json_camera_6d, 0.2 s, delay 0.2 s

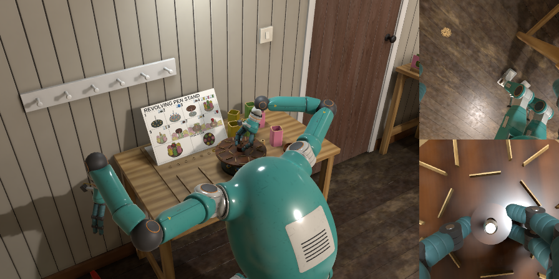R 156 32 1930, -38 86 34, -45 -49 75, 31, tips 0 -24 145, 12 24 146, -12 25 146. L -359 272 1412, 3 83 55, 31 -53 79, 126, tips 0 75 145, 12 -74 147, -12 -74 147. Base. Camera 1998, -3 -84 -55
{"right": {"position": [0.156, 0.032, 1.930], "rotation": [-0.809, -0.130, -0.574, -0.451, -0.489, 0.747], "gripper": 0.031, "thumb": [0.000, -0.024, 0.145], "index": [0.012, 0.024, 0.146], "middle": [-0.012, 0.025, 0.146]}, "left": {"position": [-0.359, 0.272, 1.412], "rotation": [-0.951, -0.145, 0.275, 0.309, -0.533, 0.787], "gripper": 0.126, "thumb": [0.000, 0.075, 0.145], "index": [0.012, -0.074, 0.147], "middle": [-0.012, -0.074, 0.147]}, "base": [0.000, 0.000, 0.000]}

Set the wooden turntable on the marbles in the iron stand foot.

{"right": {"position": [0.157, 0.068, 1.953], "rotation": [-0.808, -0.130, -0.574, -0.451, -0.490, 0.746], "gripper": 0.016, "thumb": [0.000, 0.009, 0.130], "index": [0.012, -0.003, 0.135], "middle": [-0.012, -0.003, 0.135]}, "left": {"position": [-0.359, 0.272, 1.412], "rotation": [-0.951, -0.145, 0.275, 0.309, -0.533, 0.787], "gripper": 0.126, "thumb": [0.000, 0.075, 0.145], "index": [0.012, -0.074, 0.147], "middle": [-0.012, -0.074, 0.147]}, "base": [0.000, 0.000, 0.000]}
